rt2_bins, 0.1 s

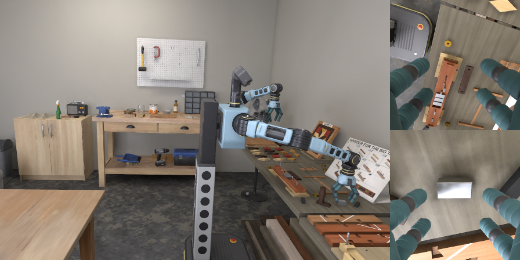R 587 -354 44, 0 0 -100, 97 -24 0, 56, tips 19 -36 131, 19 36 131, -19 36 131, -19 -36 131. L 389 252 348, 0 0 -100, 96 29 0, 51, tips 19 33 131, 19 -34 131, -19 -33 131, -19 33 131. Base. Camera -283 -1612 660, 6 98 -21, 100 -5 4

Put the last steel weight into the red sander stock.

0 128 128 125 128 128 128 127 128 128 128 128 128 128 128 128 128 128 128 128 128 128 128 128 128 128 139 128 128 128 128 128 128 128 128 128 128 128 128 128 128 128
